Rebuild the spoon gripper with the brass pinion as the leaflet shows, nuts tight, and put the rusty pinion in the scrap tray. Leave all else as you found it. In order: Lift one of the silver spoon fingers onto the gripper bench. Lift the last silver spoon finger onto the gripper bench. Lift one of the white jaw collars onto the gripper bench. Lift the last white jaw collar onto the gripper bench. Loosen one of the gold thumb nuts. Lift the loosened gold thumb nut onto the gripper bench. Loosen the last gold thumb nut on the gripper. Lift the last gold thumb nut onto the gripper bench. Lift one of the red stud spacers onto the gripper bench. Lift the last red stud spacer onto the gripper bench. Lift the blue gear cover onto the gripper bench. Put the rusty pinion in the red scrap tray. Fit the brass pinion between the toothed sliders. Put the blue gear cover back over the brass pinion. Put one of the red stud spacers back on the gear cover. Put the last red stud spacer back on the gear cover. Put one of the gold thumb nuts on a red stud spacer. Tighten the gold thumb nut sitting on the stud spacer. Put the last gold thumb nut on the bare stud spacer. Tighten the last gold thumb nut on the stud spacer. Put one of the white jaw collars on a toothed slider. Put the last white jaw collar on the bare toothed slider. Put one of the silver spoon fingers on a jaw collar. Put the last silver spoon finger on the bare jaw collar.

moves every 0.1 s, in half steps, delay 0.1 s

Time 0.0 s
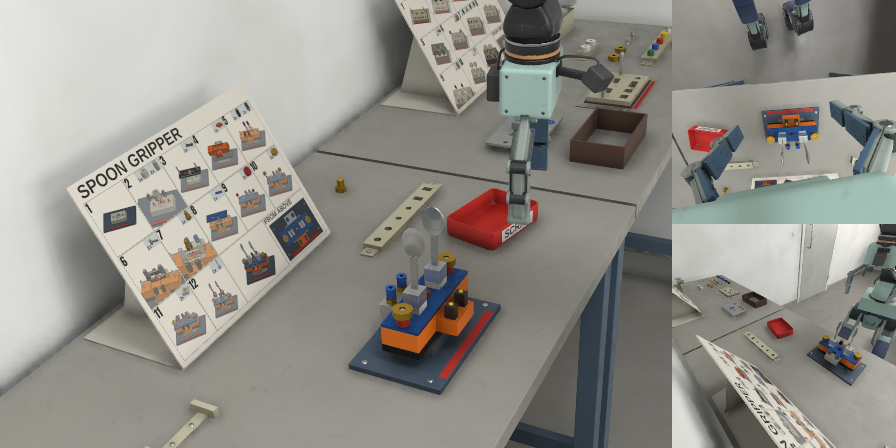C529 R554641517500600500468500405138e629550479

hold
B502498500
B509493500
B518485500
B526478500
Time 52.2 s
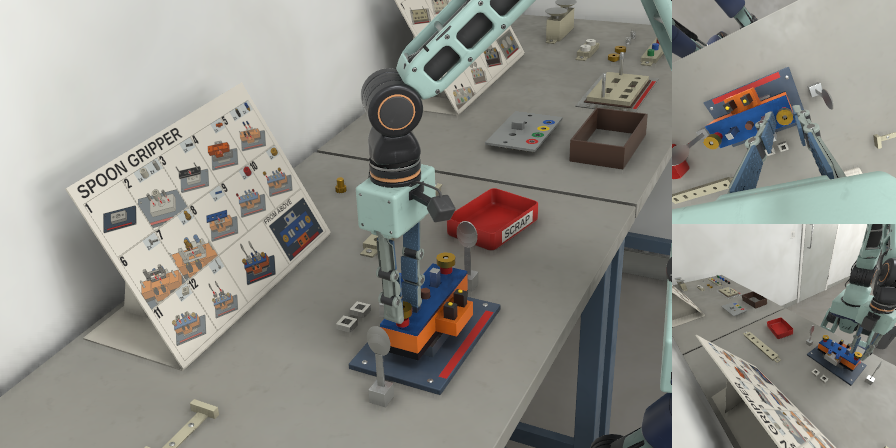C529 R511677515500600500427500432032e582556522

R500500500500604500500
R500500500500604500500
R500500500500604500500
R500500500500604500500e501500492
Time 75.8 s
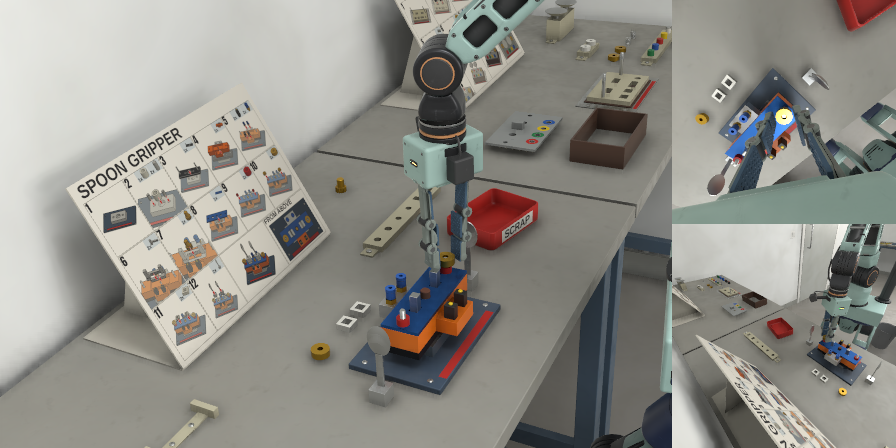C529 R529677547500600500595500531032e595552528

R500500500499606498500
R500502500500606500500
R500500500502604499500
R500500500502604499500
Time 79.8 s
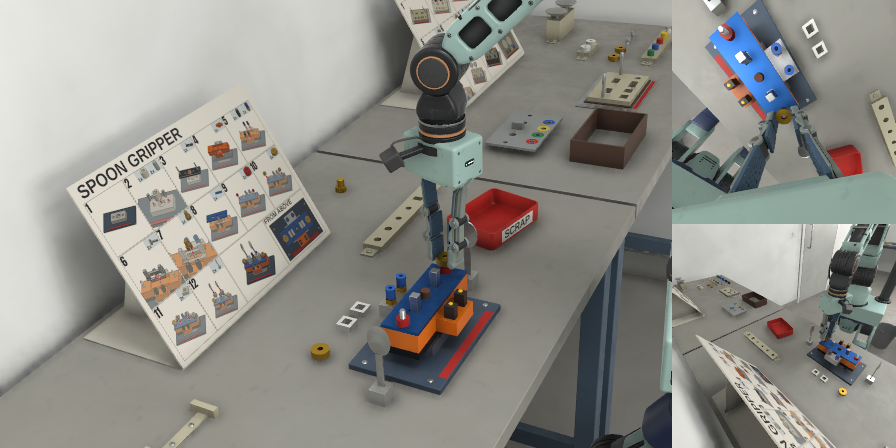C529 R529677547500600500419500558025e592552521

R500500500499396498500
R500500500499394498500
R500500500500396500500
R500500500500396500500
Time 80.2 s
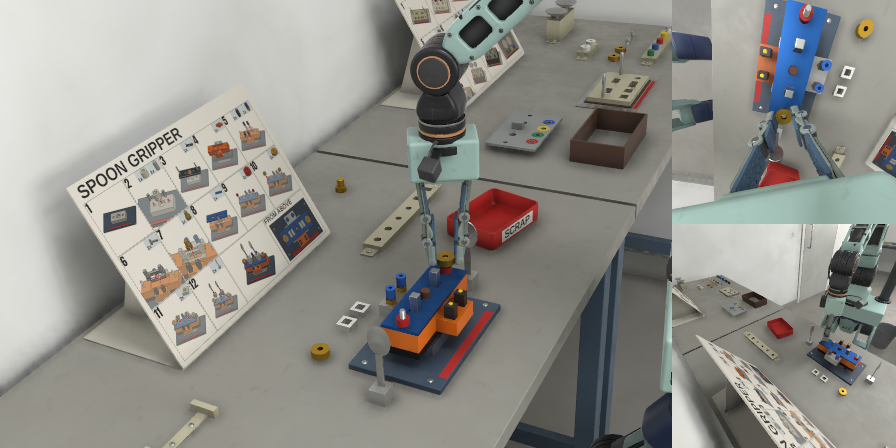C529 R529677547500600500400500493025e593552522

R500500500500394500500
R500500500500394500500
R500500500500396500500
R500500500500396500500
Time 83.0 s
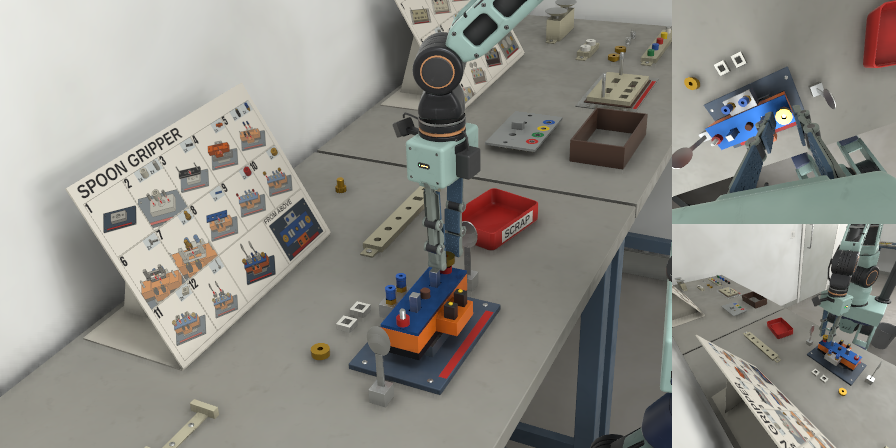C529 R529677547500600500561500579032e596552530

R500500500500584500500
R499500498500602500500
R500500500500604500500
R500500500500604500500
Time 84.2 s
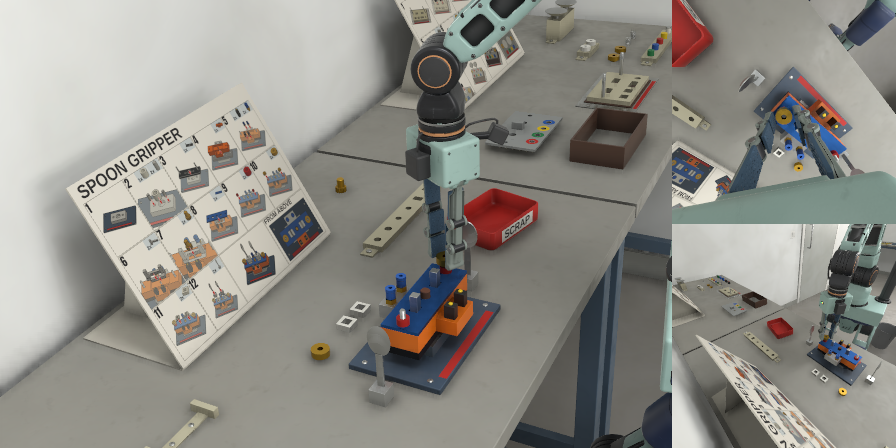C529 R529677547500600500530500405032e594552525

R500500500500604500500
R500500500500604500500
R500500500500604500500
R500500500500604500500
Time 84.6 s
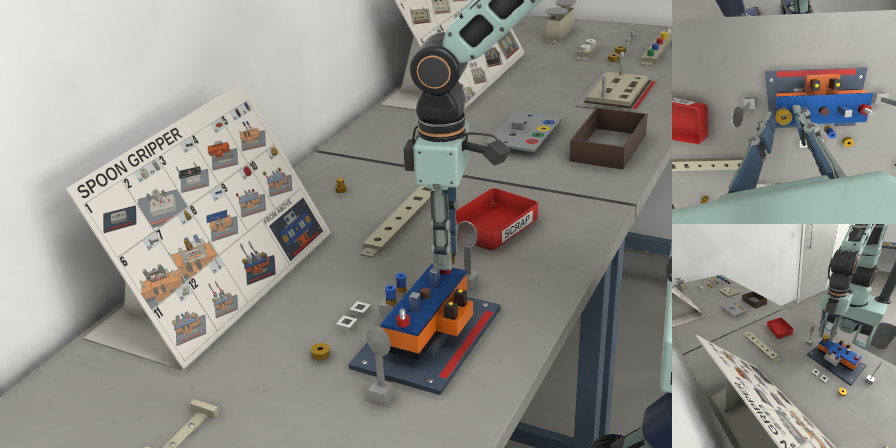C529 R529677547500600500455500411032e593552524

R500500500500604500500
R500500500500604500500
R500500500500606500500
R500500500500602500500
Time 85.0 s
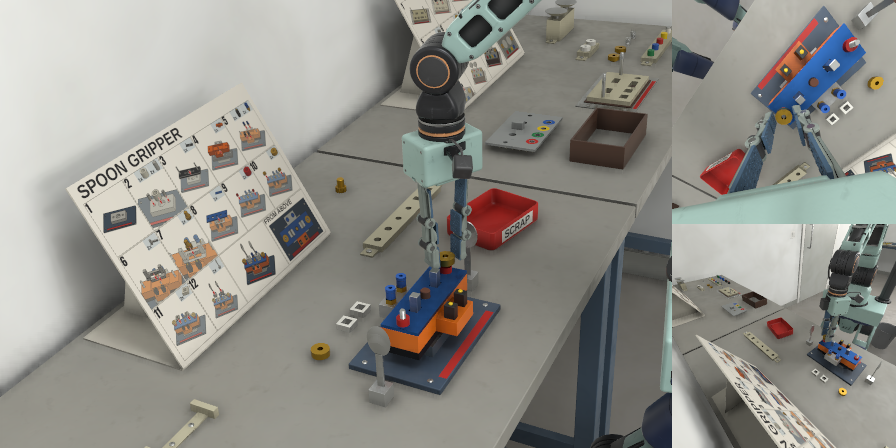C529 R529677547500600500405500469032e593552522

R500500500502606499500
R500502500502604499500
R500502500500604500500
R500500500500604500500
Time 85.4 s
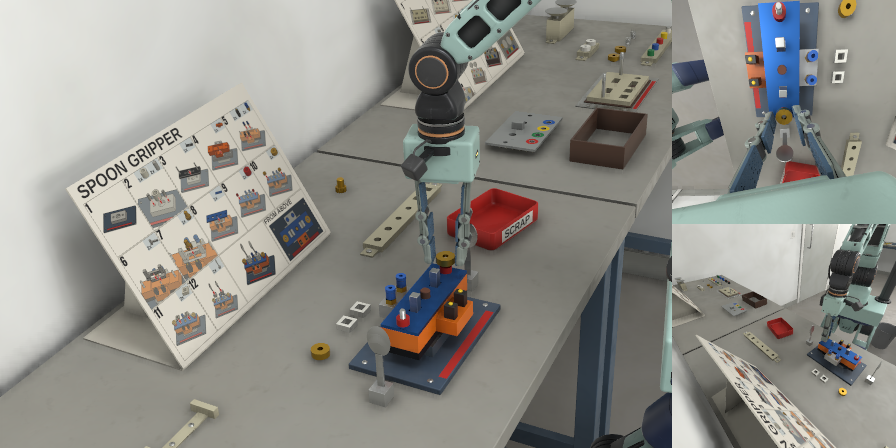C529 R529677546500600500411500546032e592552520

R500498500500604500500
R500500500501604502500
R500500500501598502500
R500500500500560500500e501500502
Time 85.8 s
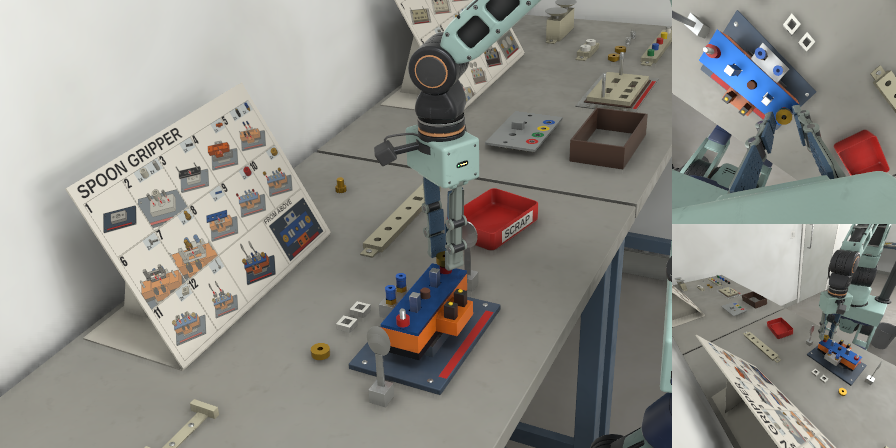C529 R529677547500600500469500595032e592552519

R500500500500520500500
hold
hold
R500500500500500500486
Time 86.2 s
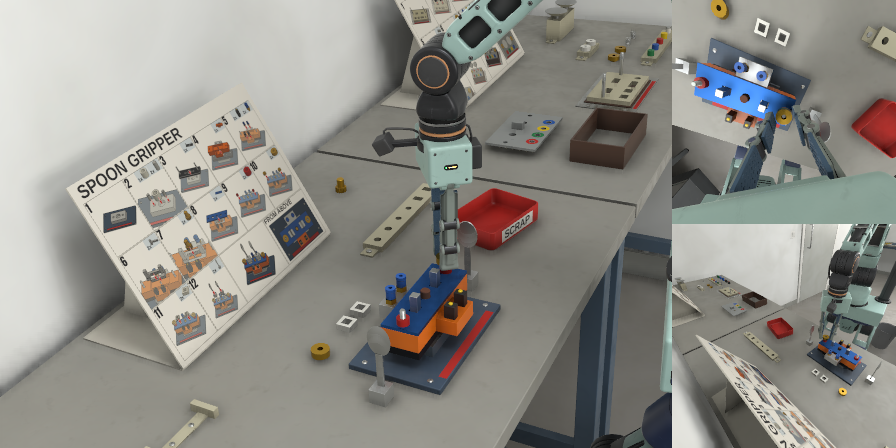C529 R529677547500600500486500599032e592552519

hold
hold
hold
hold
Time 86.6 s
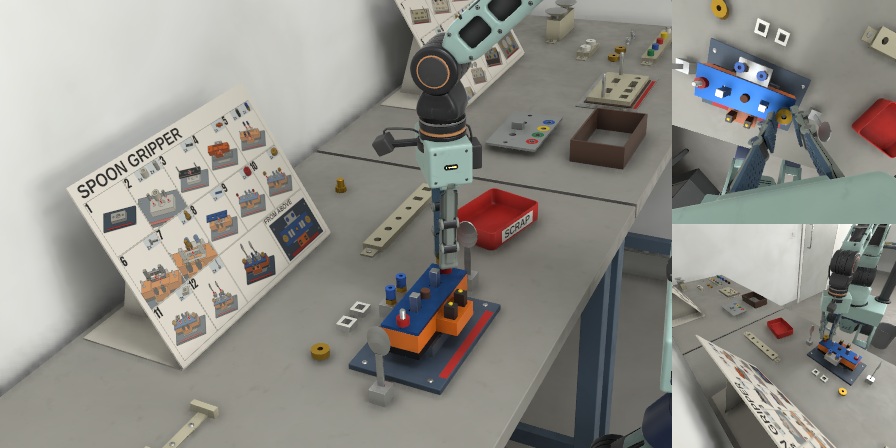C529 R529677547500600500487500599025e592552519

hold
R500500500500492500490
R500500500500456500500
R500500500500416500500
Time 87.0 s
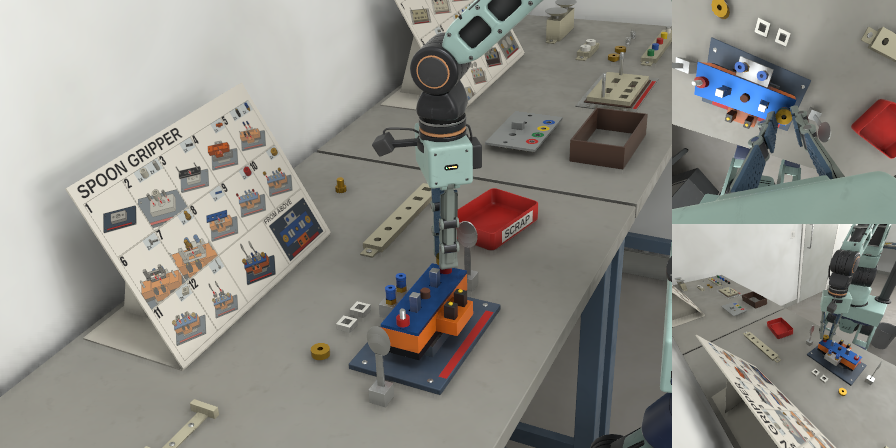C529 R529677547500600500481500598025e592552519

R500500500500398500500
R500500500500396500500
R500500500500396500500
R500500500500396500500
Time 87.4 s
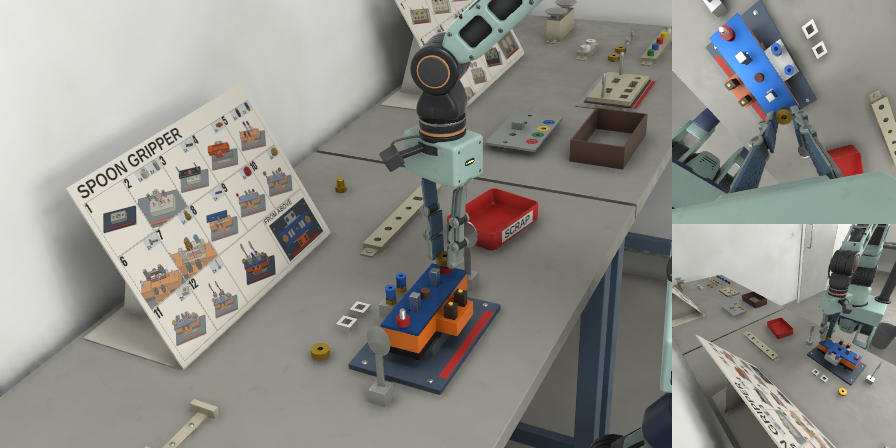C529 R529677547500600500419500558025e593552521

R500500500500396500500
R500500500500394500500
R500500500500394500500
R500500500500396500500
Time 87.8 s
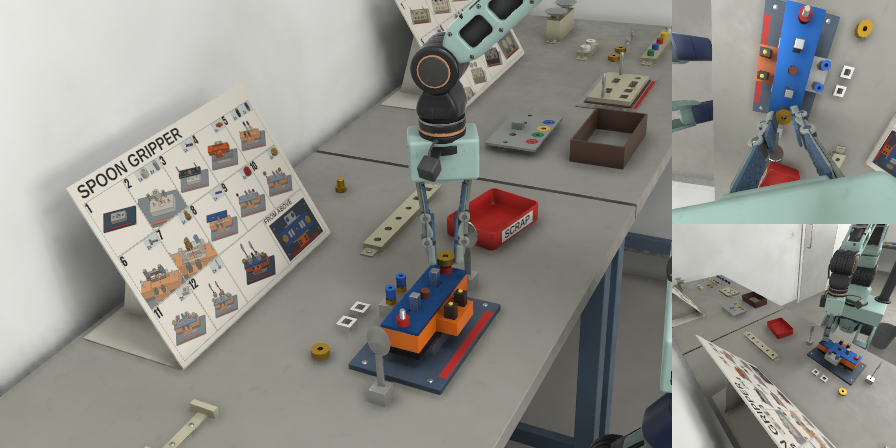C529 R529677547500600500401500484025e593552522

R500500500500394500500
R500500500500394500500
R500500500500396500500
R500500500500394500500
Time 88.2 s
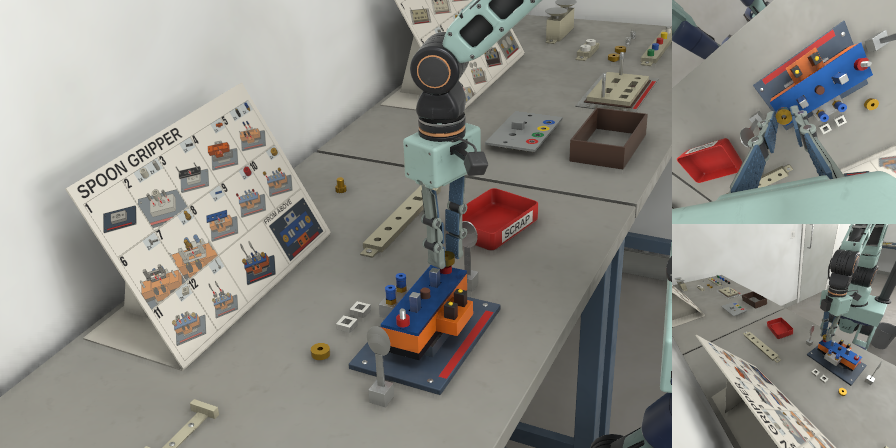C529 R529677547500600500434500425025e593552524

R500500500500394500500
R500500500500396500500
R500500500500396500500
R500500500500396500500
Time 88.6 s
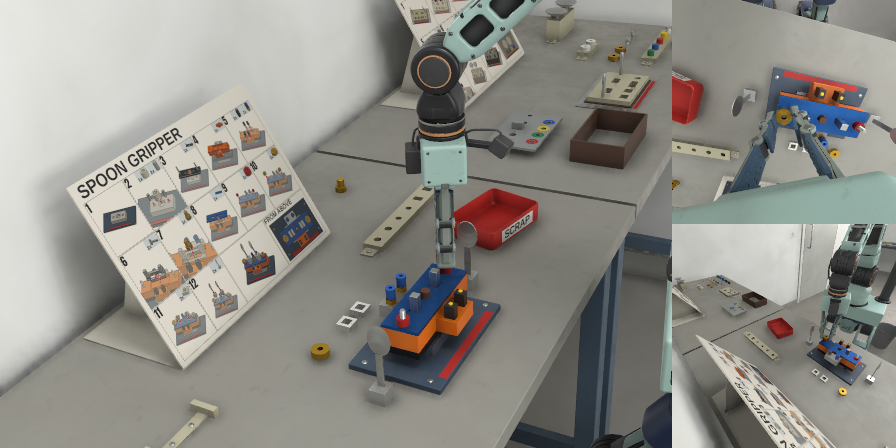C529 R529677547500600500506500400025e594552525

R500500500500394500500
R500500500500394500500
R500500500500396500500
R500500500500394500500
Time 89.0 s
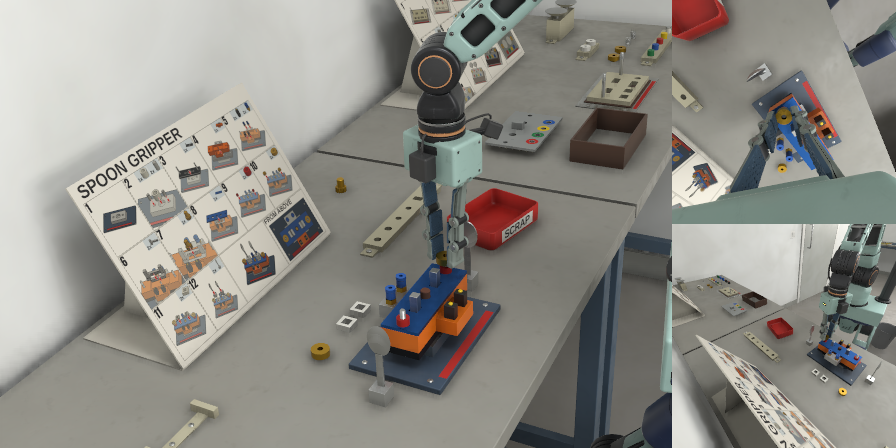C529 R529677547500600500581500442025e595552527

R500500500500396500500
R500500500500394500500
R500500500500394500500
R500500500500394500500
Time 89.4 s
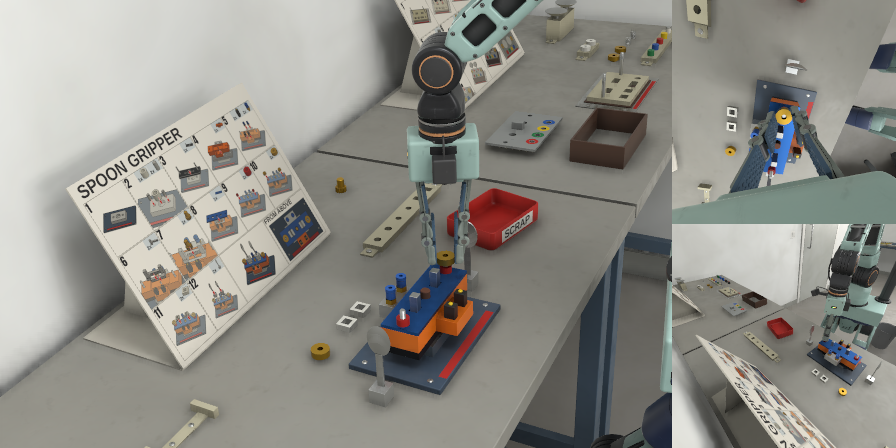C529 R529677547500600501599500516025e595552529

R500500500499396498500
R500500500499404498500
R500500500500440500500
R500500500500478500500
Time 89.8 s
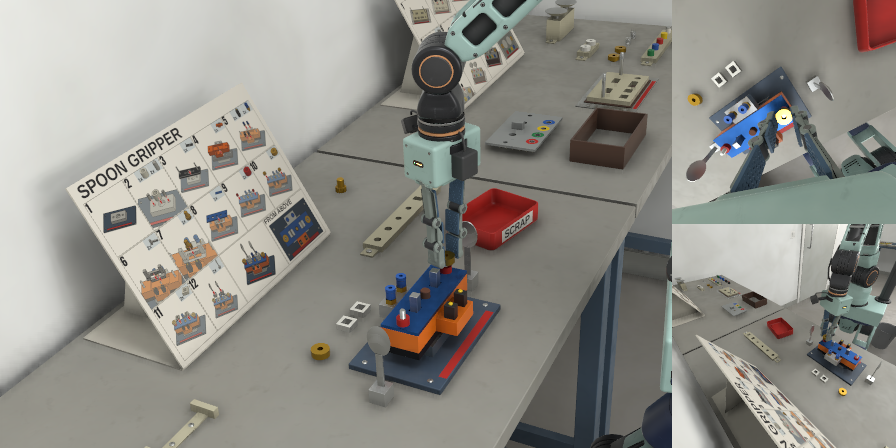C529 R529677547500600500563500577025e596552530

hold
hold
R500500500500500500510
R500500500500500500507
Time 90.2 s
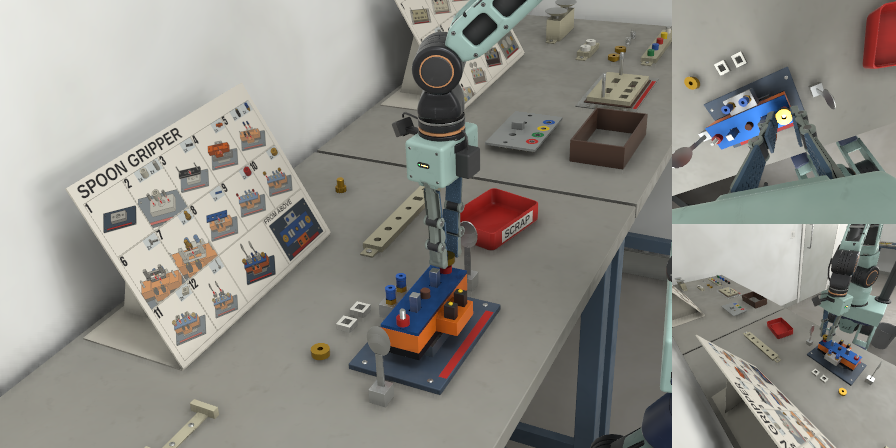C529 R529677547500600500560500580025e596552530

hold
hold
R500500500500508500500
R500500500500544500500
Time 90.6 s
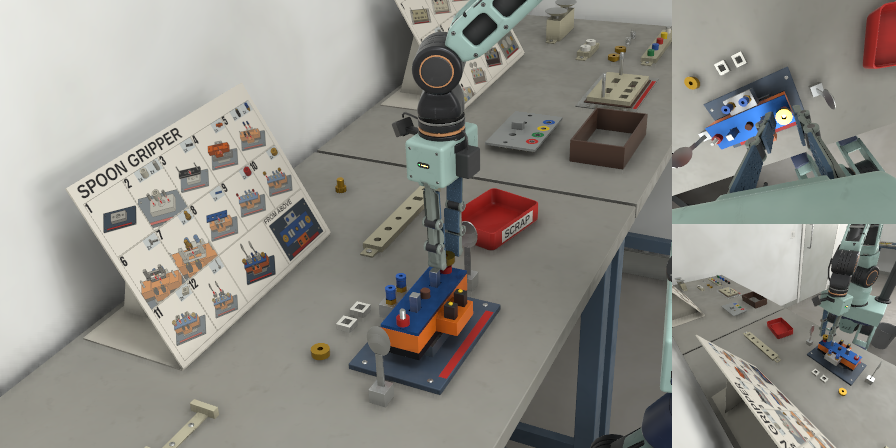C529 R529677547500600500560500580032e596552530

R500500500500582500500
R500500500500602500500
R499500498500604500500
R499500498500606500500
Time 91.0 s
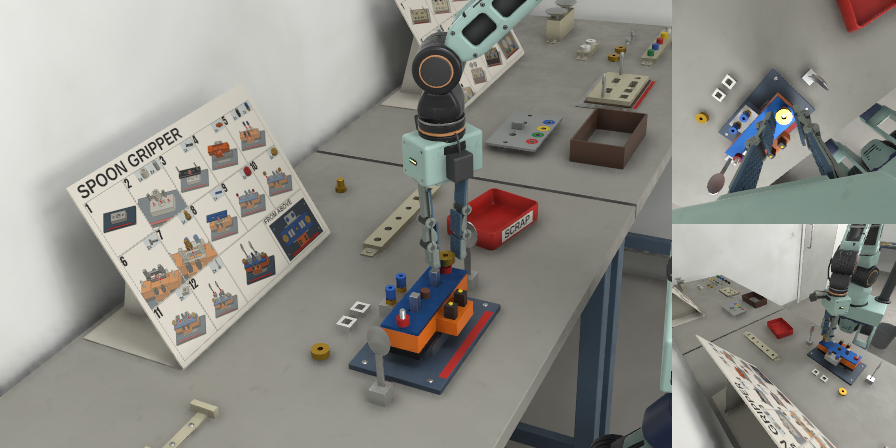C529 R529677547500600500595500531032e595552528

R500500500500604500500
R500500500500604500500
R500500500500604500500
R500500500502606499500
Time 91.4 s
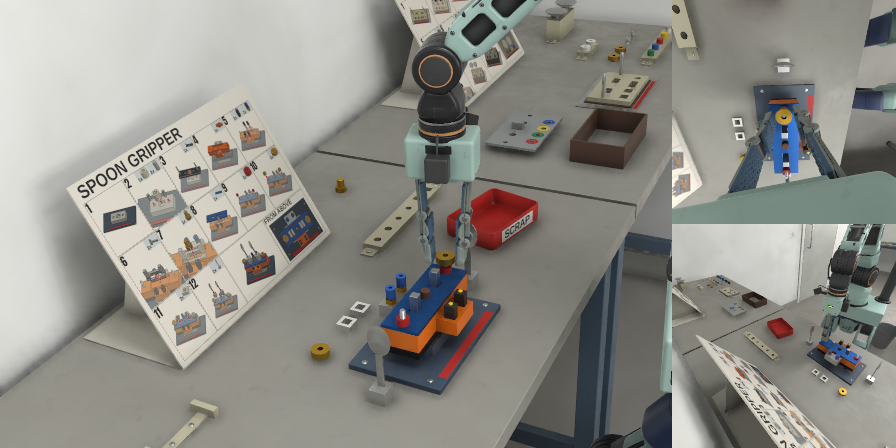C529 R529677547500600500589500455032e595552527

R501500502502606499500
R500500500500602500500
R500500500500602500500
R500500500500604500500
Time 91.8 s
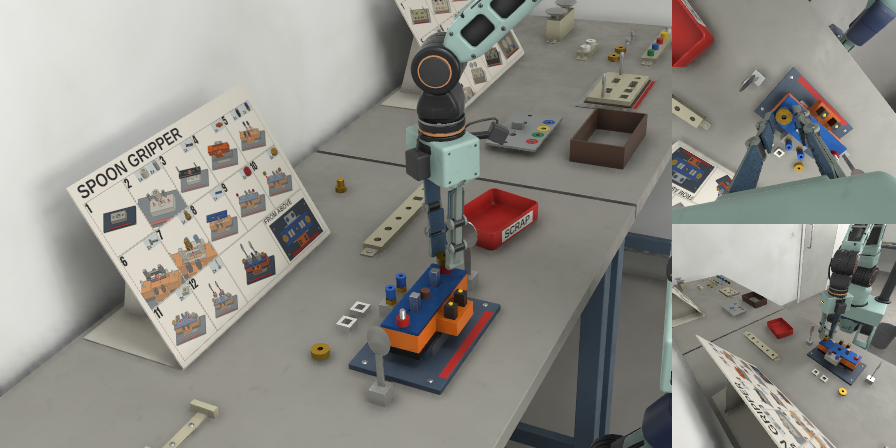C529 R529676547500600500531500405032e594552525

R500500500500604500500
R500500500500604500500
R500500500500604500500
R500500500500604500500
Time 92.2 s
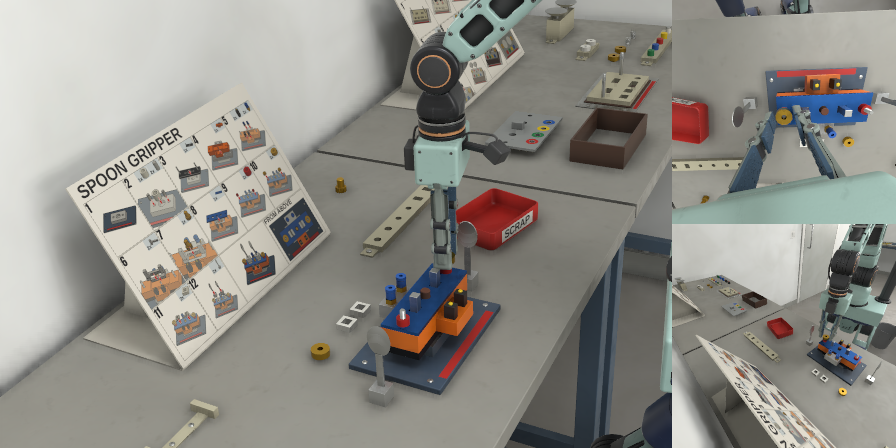C529 R529676547500600500455500411032e593552523

R500500500500606500500
R500500500500604500500
R500500500500604500500
R500500500500604500500
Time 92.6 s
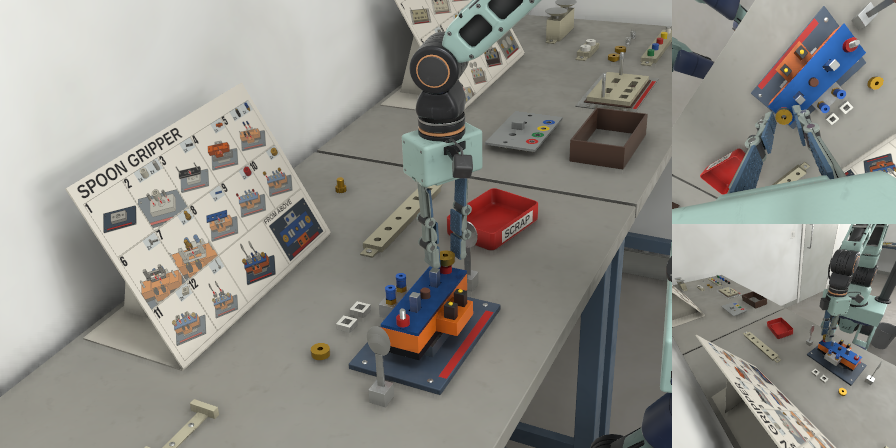C529 R529676547500600500408500460032e593552522

R500500500500604500500
R500500500500604500500
R500500500502604499500
R500500500502602499500
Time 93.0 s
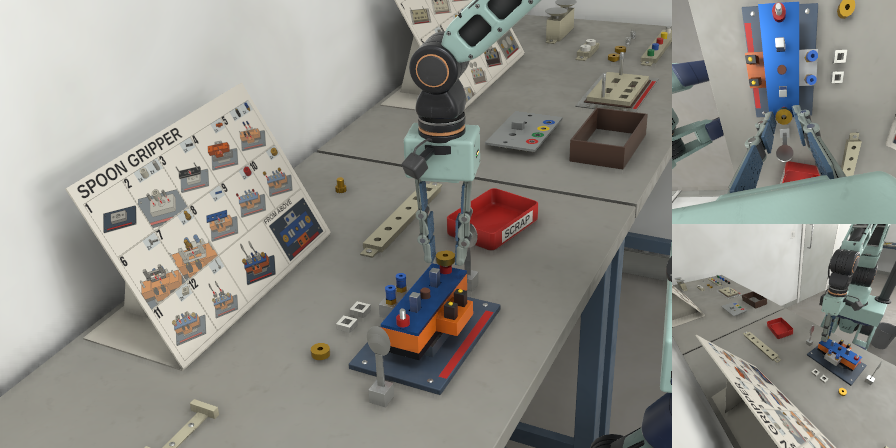C529 R529676547500600500411500546032e592552520

R500500500500604500500
R500500500500606500500
R500500500500596500500e503500500
R500500500501562502500
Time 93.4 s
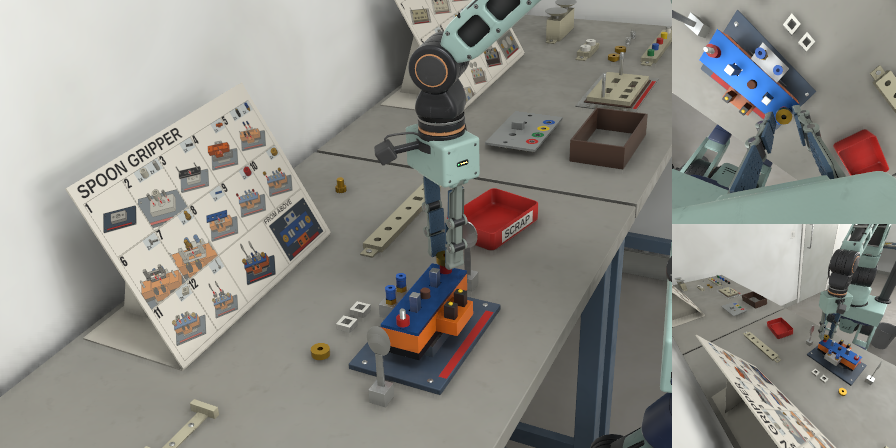C529 R529676547500600500469500595032e592552519

hold
R500500500500502500500
hold
R500500500500500500486
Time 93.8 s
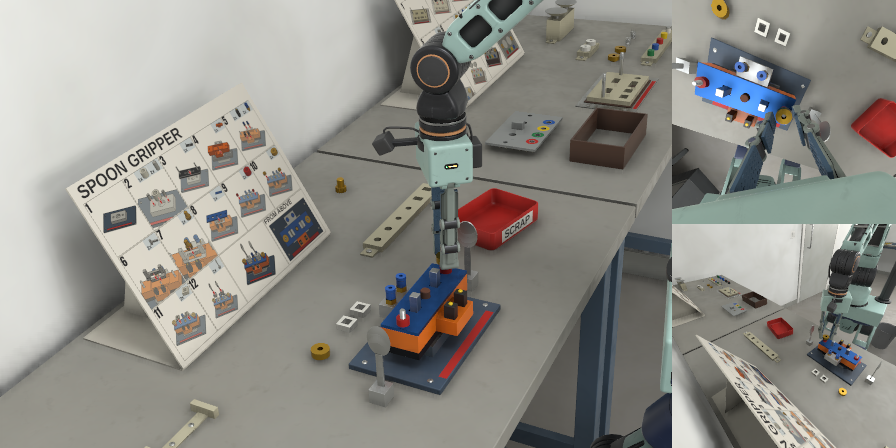C529 R529676547500600500486500599032e592552519

hold
hold
hold
hold
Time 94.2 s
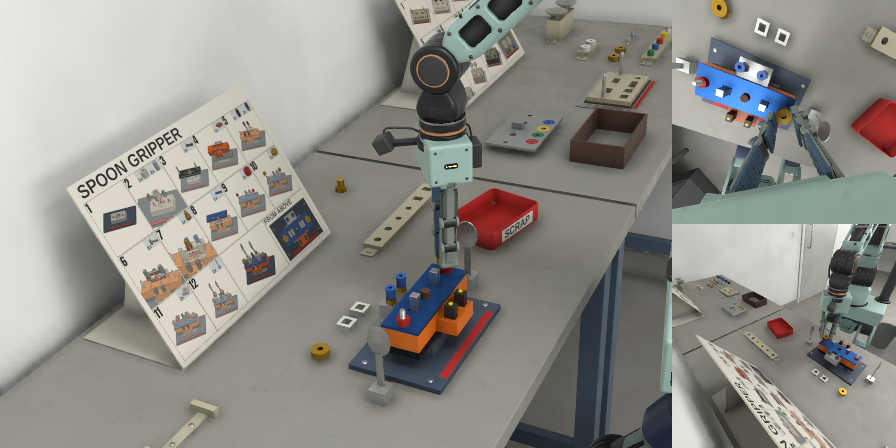C529 R529676547500600500486500599025e592552519

hold
R500500500500492500490
R500500500500456500500
R500500500500418500500
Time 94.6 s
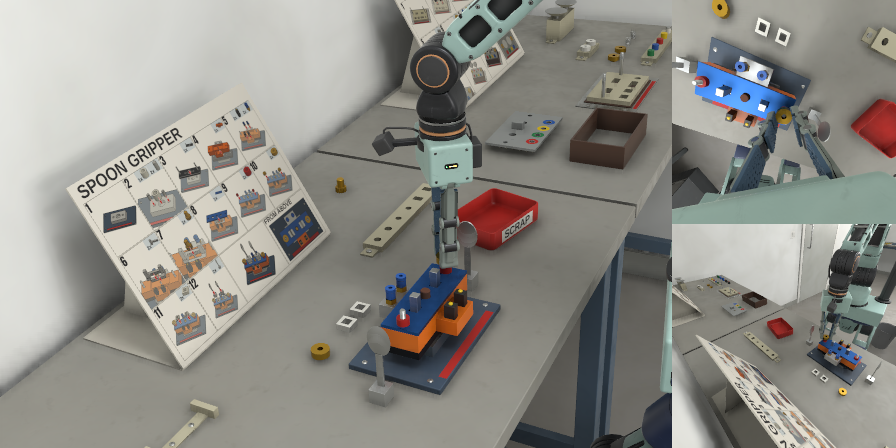C529 R529676547500600500480500598025e593552520

R500500500500398500500
R500500500500394500500
R500500500500394500500
R500500500500398500500
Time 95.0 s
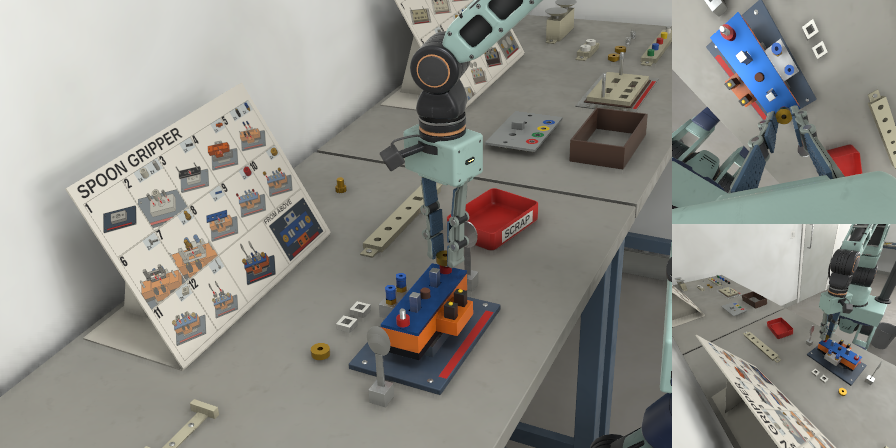C529 R529676547500600500418500558025e593552521

R499500498500396500500
R499500498500394500500
R500500500500396500500
R500500500500396500500
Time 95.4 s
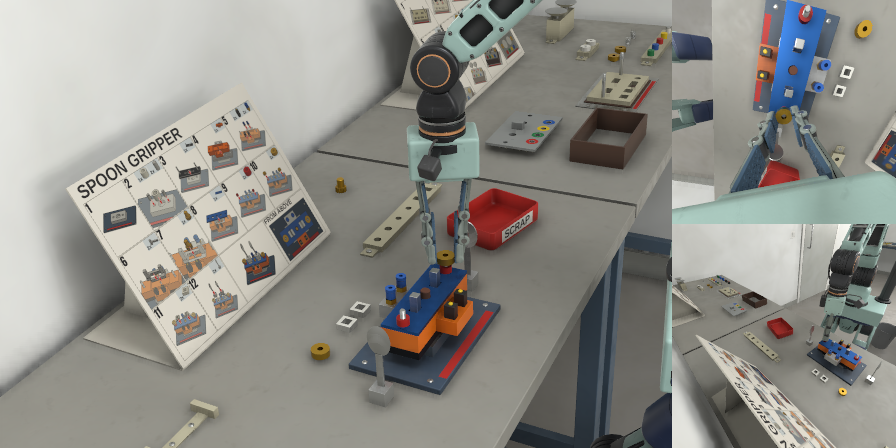C529 R529676547500600500401500485025e593552522

R500500500500394500500
R500500500500396500500
R502500499500394500500
R502500499500394500500
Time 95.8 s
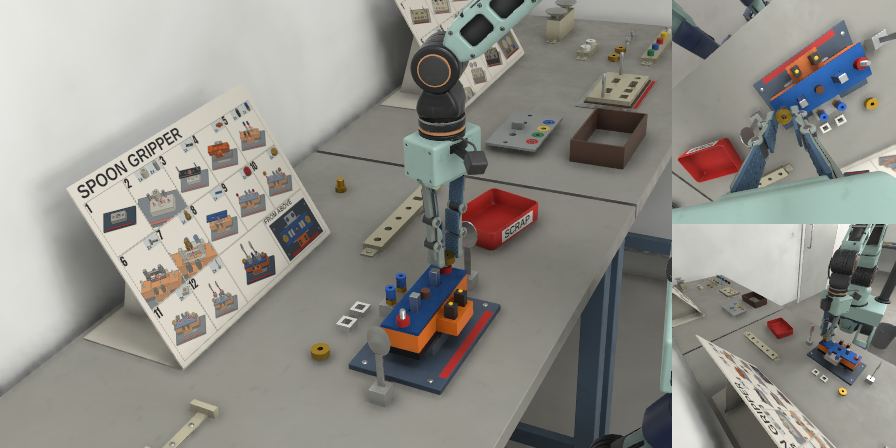C529 R529676547500600500441500419025e594552524

R502500499500394500500
R500500500500396500500
R500500500500394500500
R500500500500394500500
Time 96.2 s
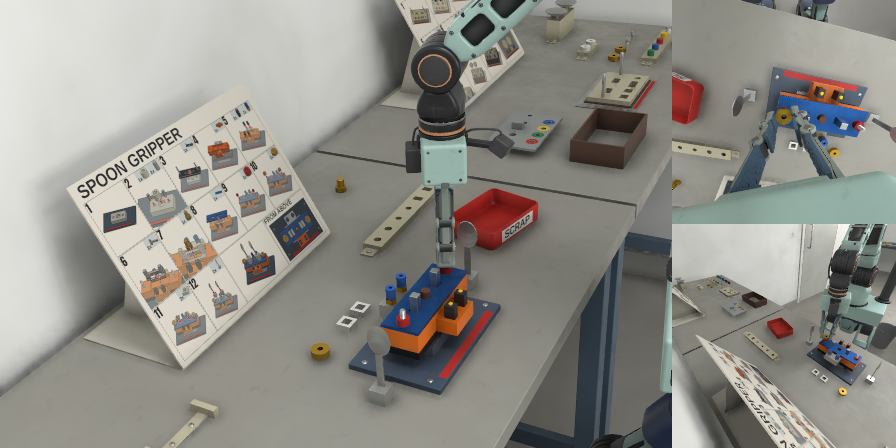C529 R529676547500600500506500400025e594552525

R500500500500394500500
R500500500500396500500
R500500500500396500500
R500500500500398500500
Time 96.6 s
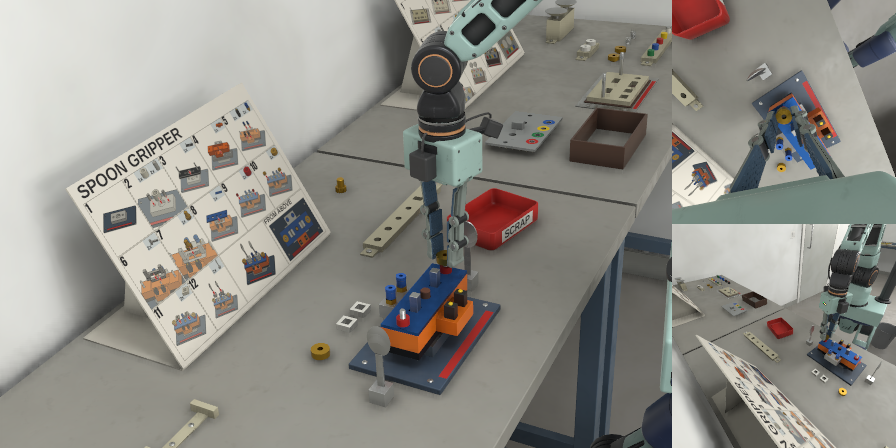C529 R529676547500600500581500442025e595552527

R500500500500396500500
R500500500500394500500
R500500500500396500500
R500500500500396500500
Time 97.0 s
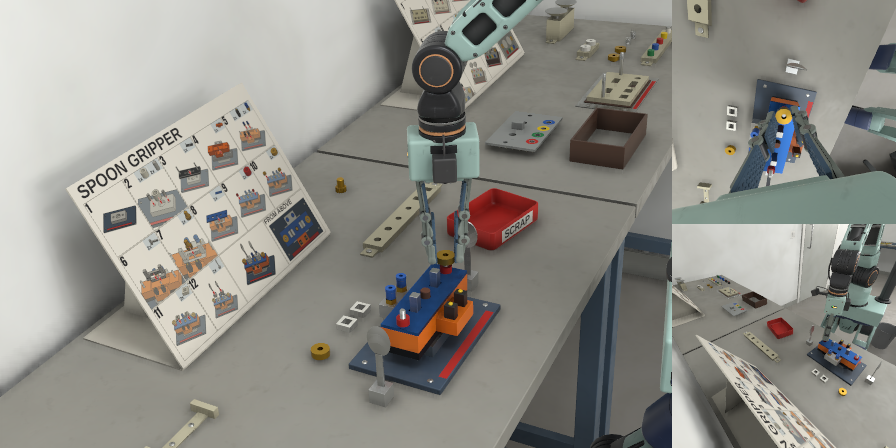C529 R529676547500600500599500517025e596552528

R500500500500398500500
R500500500500404500500
R500500500500438500500
hold
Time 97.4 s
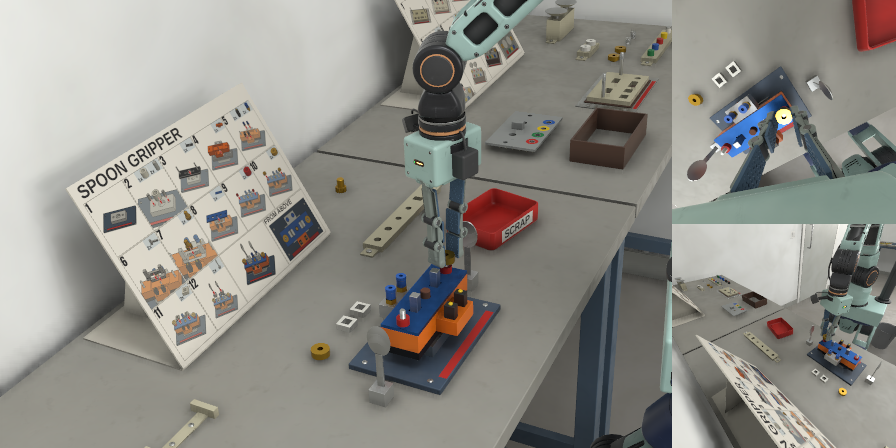C529 R529676547500600500563500577025e596552530

hold
R499500498500500500500
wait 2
R499500498500500500510
R500500500500500500507
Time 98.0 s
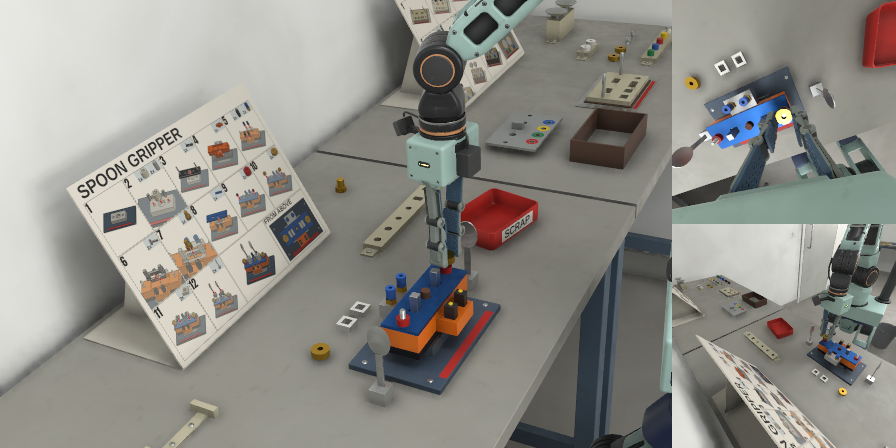C529 R529676547500600500560500580025e596552530

hold
hold
R500500500500524500500
R500500500500566500500
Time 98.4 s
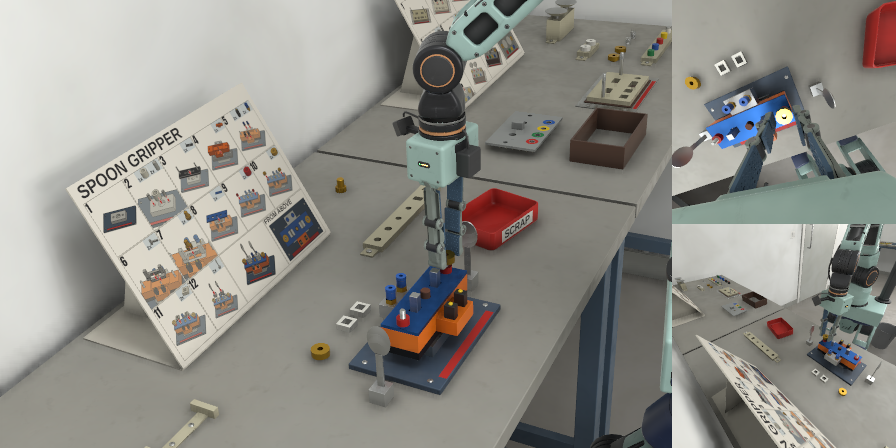C529 R529676547500600500562500578032e596552530

R500500500500594500500
R500500500500604500500
R500500500500604500500
R498500501500606500500
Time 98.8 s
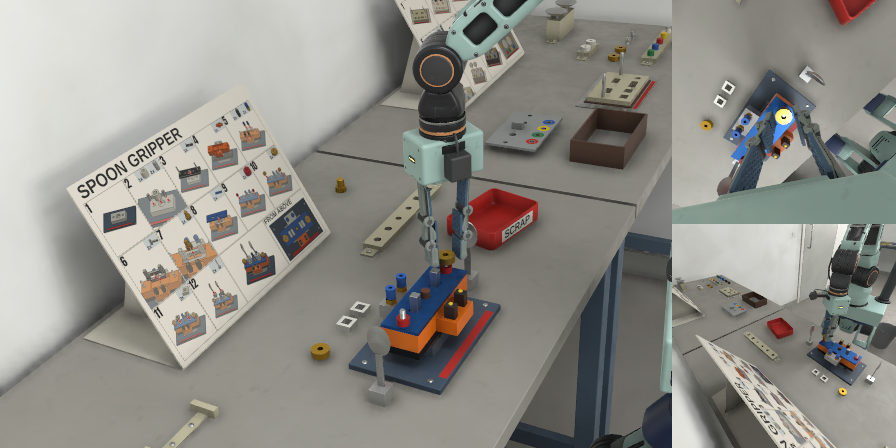C529 R529676547500600500598500521032e596552528

R500500500500604500500
R500500500500602500500
R500500500500606500500
R500500500500606500500
